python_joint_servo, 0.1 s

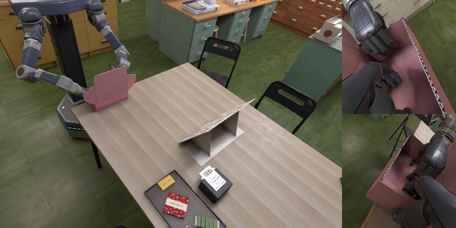R joints 33 59 -62 65 84 -84 -67, 538 -130 30, 0 0 -100, 2 100 0, 10, tips 16 39 122, 21 64 125, 4 64 124, -12 65 121, -27 64 109. L joints 15 50 -46 65 64 -79 -53, 551 23 17, 0 0 -100, -16 99 0, 50, tips 15 -15 124, 21 -81 125, 4 -79 125, -13 -80 121, -27 -82 110. Torso joints 465. Base. Camera 1569 -466 992, -47 52 -71, 66 74 11
right.servo_j([0.583, 1.025, -1.089, 1.143, 1.462, -1.464, -1.174])
right.gripper.move(0.010)
right.move_thumb(0.016, 0.039, 0.122)
right.move_index(0.021, 0.064, 0.125)
right.move_middle(0.004, 0.064, 0.124)
right.move_ring(-0.012, 0.065, 0.121)
right.move_little(-0.027, 0.064, 0.109)
left.servo_j([0.254, 0.881, -0.799, 1.129, 1.117, -1.387, -0.927])
left.gripper.move(0.050)
left.move_thumb(0.015, -0.015, 0.124)
left.move_index(0.021, -0.081, 0.125)
left.move_middle(0.004, -0.079, 0.125)
left.move_ring(-0.013, -0.080, 0.121)
left.move_little(-0.027, -0.082, 0.110)
torso.move(0.465)
base.move(0.000, 0.000, 0.000)

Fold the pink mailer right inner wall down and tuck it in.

right.servo_j([0.582, 1.031, -1.084, 1.141, 1.468, -1.468, -1.172])
right.gripper.move(0.000)
right.move_thumb(0.018, 0.057, 0.115)
right.move_index(0.020, 0.051, 0.121)
right.move_middle(0.004, 0.059, 0.122)
right.move_ring(-0.012, 0.063, 0.120)
left.servo_j([0.255, 0.864, -0.803, 1.113, 1.114, -1.372, -0.948])
left.gripper.move(0.036)
left.move_thumb(0.015, -0.019, 0.124)
left.move_index(0.021, -0.079, 0.125)
left.move_little(-0.027, -0.081, 0.110)
